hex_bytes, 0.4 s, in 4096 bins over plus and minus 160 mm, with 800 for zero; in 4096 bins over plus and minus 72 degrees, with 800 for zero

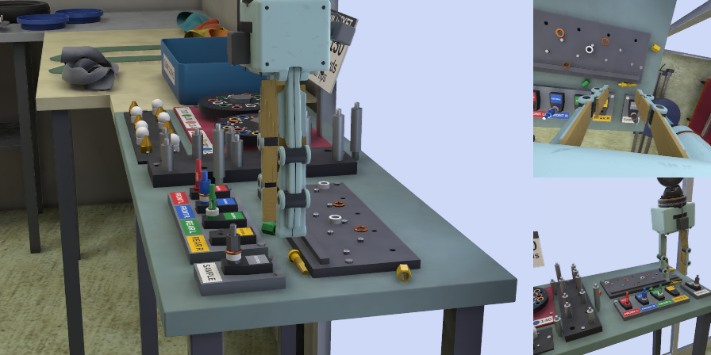R 18 341 984, 0 99 -11, 22 -11 -97, 66. Camera 1208, 0 29 96, 100 0 0

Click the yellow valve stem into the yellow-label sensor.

82D8DD8EB8948147EE9F4
